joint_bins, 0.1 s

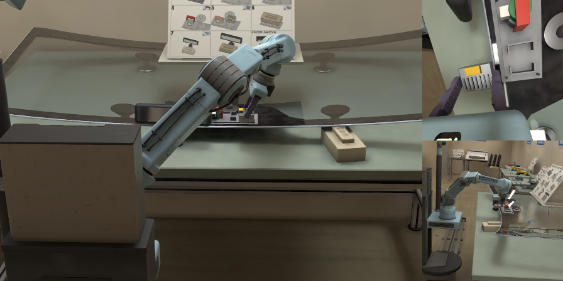R joints 63 49 49 59 -50 118 26, 523 -334 962, -1 44 -90, 100 4 0, 55. Torso joints 372. Base. Camera -1383 -354 1632, 92 6 -38, 6 -100 -1

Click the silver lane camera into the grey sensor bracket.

122 130 125 121 117 141 109 165 128 128 128 128
